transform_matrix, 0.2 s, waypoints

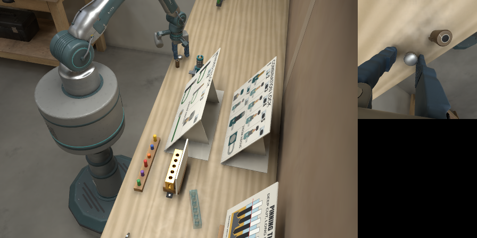R 594 79 14, 0 0 -100, -95 30 0, 47. Base. Camera -266 -1049 1200, 39 51 -77, 78 -62 -1
matrix: -0.305 -0.952 0.000 0.594 -0.952 0.305 0.001 0.079 -0.001 0.000 -1.000 0.014; gripper: 0.047
base: 0.000 0.000 0.000

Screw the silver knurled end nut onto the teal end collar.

matrix: -0.305 -0.952 0.002 0.594 -0.952 0.305 0.001 0.079 -0.002 -0.001 -1.000 0.012
